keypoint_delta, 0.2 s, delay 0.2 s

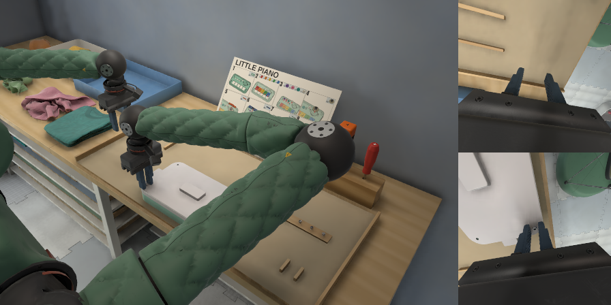R -235 733 847, 0 100 0, -62 0 -78, 16. L -345 673 1070, 0 100 0, -63 0 -78, 43. Camera 802, 1 59 81, 100 -1 0

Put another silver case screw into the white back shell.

R525479494499500500499500500 L500500500
